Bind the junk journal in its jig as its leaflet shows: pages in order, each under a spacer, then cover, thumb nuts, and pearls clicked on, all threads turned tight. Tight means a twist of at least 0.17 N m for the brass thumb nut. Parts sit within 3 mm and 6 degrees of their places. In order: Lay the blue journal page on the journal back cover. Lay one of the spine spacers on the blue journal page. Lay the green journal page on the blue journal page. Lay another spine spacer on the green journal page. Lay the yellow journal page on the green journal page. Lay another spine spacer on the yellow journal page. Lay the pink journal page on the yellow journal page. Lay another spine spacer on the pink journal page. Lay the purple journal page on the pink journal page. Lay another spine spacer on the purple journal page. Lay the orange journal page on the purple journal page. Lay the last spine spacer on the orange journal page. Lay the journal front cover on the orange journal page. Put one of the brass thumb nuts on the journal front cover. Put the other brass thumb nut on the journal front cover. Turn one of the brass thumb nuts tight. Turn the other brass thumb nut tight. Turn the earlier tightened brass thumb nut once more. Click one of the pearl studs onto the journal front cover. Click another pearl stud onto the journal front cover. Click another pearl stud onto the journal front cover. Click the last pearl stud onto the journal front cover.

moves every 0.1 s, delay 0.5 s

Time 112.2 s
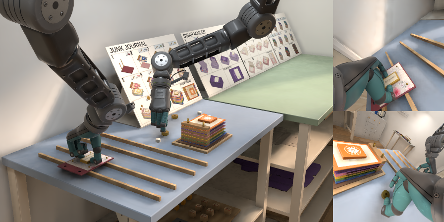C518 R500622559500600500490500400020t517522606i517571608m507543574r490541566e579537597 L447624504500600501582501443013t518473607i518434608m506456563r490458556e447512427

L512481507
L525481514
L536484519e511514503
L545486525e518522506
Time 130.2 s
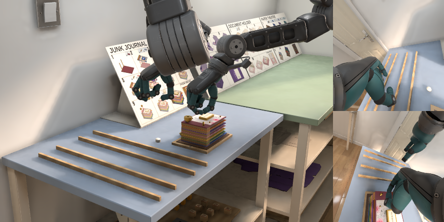C518 R529601537500600499410499457000t517539606i519552608m507543574r490540566e633530575 L494587522500600500599500516021t517479606i517428608m506456574r490460566e507532435

R485510519491486493500t500499500
R484513519491485492500
R483514519491485492500
R483514519491484491500
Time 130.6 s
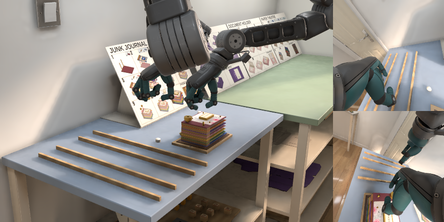C518 R528597537501600497411499454017t516525607i517570608m507543574r490540566e632530578 L494587522500600500599500516021t517479606i517428608m506456574r490460566e507532435

R483514519492485491500
R484515518492485490500
R484516517493485490500
R485519517494485490500
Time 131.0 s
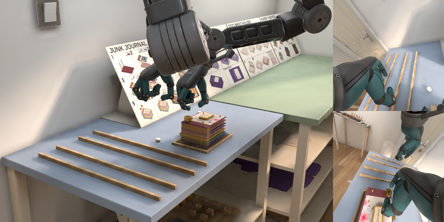C518 R523600544511599487421501438019t517523607i517571608m507543574r490540566e619533590 L494587522500600500599500516021t517479606i517428608m506456574r490460566e507532435

R487522516495485490500
R493526513496486490500
R499527509497489492500
R504524504498494495500
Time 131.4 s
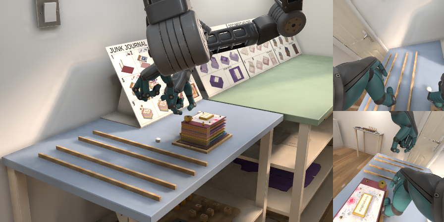C518 R517606552527594480437501422019t516523607i517571608m507543574r490540566e601536596 L494587522500600500599500516021t517479606i517428608m506456574r490460566e507532435

R507518500500497498500
R505510499
hold
R500501500
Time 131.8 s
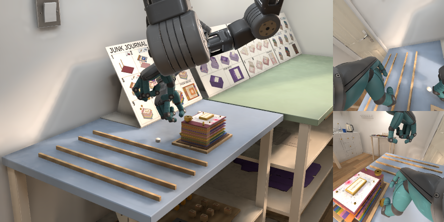C518 R512614558544588480455502411019t516523607i517571608m507543574r490540566e581538596 L494587522500600500599500516021t517479606i517428608m506456574r490460566e507532435

hold
hold
R502504499
R505508499500500499500
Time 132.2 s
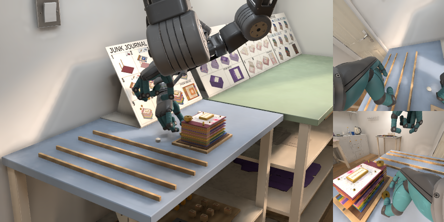C518 R514622559549585481461503408019t516523607i517571608m507543574r490540566e575539593 L494587522500600500599500516021t517479606i517428608m506456574r490460566e507532435

R505508499
R502504499
R501503499
R503504499
R503505499
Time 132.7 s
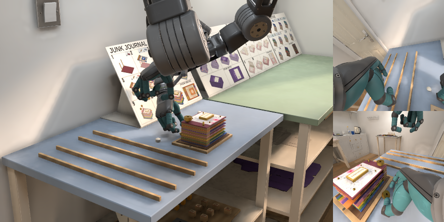C518 R514623559549585482461503408019t516523607i517571608m507543574r490540566e575539593 L494587522500600500599500516021t517479606i517428608m506456574r490460566e507532435

R502504499
R501502499
R501501500
Ri500501500
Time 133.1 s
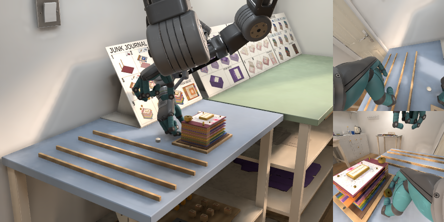C518 R516625558550585482461503408019t516523607i517571608m507543574r490540566e575539592 L494587522500600500599500516021t517479606i517428608m506456574r490460566e507532435

hold
Rt500503500i500498500
Rt501505500i501495500
hold
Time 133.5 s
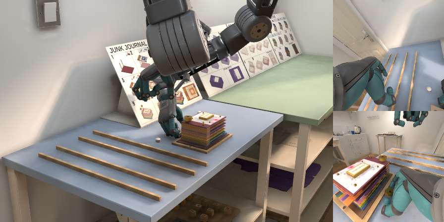C518 R517627558550585482461503408019t516523607i517571608m507543574r490540566e575539592 L494587522500600500599500516021t517479606i517428608m506456574r490460566e507532435

Ri501495500
Ri500495500
Rt500501500i500495500
Rt500502500i500495500
Rt500500499i500499499
Rt500502498i500498498m500500498r500500498
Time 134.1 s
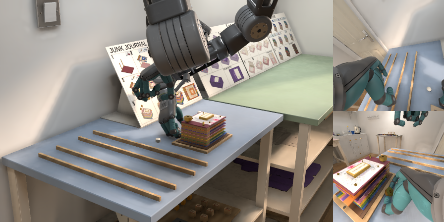C518 R517627558550585482461503408014t517527607i517567608m507543574r490540566e575540592 L494587522500600500599500516021t517479606i517428608m506456574r490460566e507532435

Rt500503498i500497498m500500497r500500497
Rt500502499i500498499m500500497
R499498500t500501500m500500497r500500497
R497495501m500500497r500500497
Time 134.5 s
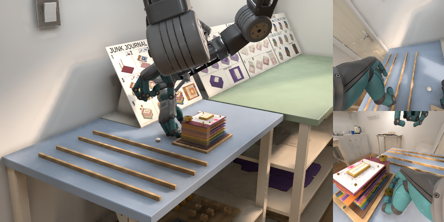C518 R517627558550585482461503408010t517528607i518563608m507543574r490540566e575539592 L494587522500600500599500516021t517479606i517428608m506456574r490460566e507532435

R493488502r500501498
R489481504
R486472503500502501500
R485465502501505503500
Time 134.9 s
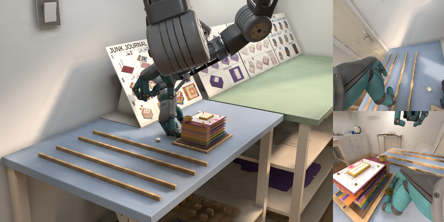C518 R517627558550585482461503408009t517529606i518563607m507543571r490540563e575540592 L494587522500600500599500516021t517479606i517428608m506456574r490460566e507532435

R493464496502508505500
R503470489504512508500
R512477483505515510500
R516482481505516510500t500501499i500496499
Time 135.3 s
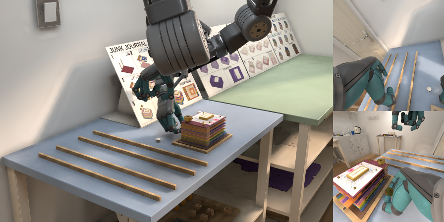C518 R514622559550585482461503408009t517529606i518563607m507543568r490541560e575539593 L494587522500600500599500516021t517479606i517428608m506456574r490460566e507532435

R517484481505515510500t500502499m500501499r500500499
R518486480506515509500m500501498r500500498
R518487480507515509500t500501499i500498499r500500499
R518489479507515509500i500497499
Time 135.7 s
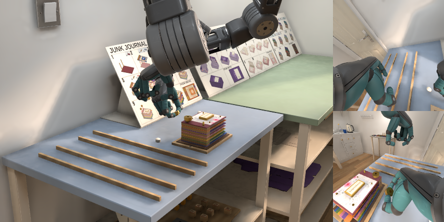C518 R511609557541589480451503413009t517529606i518563607m507543568r490541560e584538597 L494587522500600500599500516021t517479606i517428608m506456574r490460566e507532435

R518490479508515508500
R518491479508515508500
R517494479509515507500
R517499480509515507500t500501500
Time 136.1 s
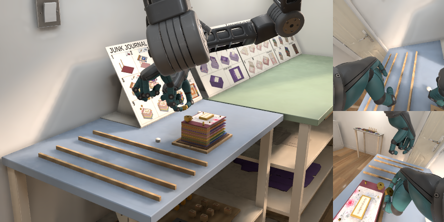C518 R517602550524595481433502426009t518529606i518563608m507544567r490541560e605536596 L494587522500600500599500516021t517479606i517428608m506456574r490460566e507532435

R513507483508512506500
R510515488506509504500i501496498
R505518494504505502500t500500499i501497498
R502513497m500500501
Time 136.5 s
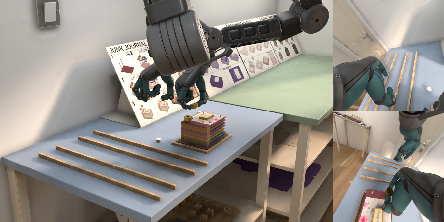C518 R524598542510599488418501442010t518529606i518563608m507544566r490541559e621532589 L494587522500600500599500516021t517479606i517428608m506456574r490460566e507532435

R501507500i500497499r500500501
R500503501
hold
hold
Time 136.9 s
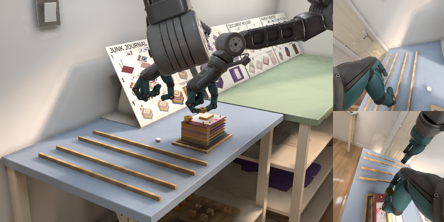C518 R529601535501600497409500458010t518529607i518563608m507544566r490541559e632531577 L494587522500600500599500516021t517479606i517428608m506456574r490460566e507532435

R499502500
R499505500
R499505500
R499504500
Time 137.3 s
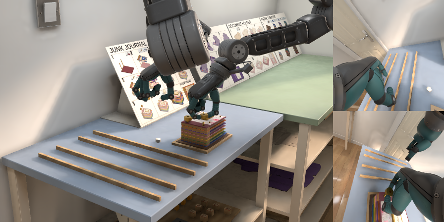C518 R530604534500600499409500459010t518528606i518563607m507544567r490541560e633531575 L494587522500600500599500516021t517479606i517428608m506456574r490460566e507532435

R500503500
R500503500
R500503500
R500503500
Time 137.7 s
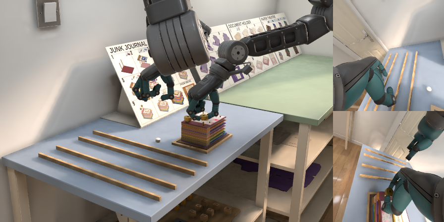C518 R529605534500600499409500459010t518528606i518563608m507544567r490541560e632531575 L494587522500600500599500516021t517479606i517428608m506456574r490460566e507532435

hold
hold
hold
R500500499
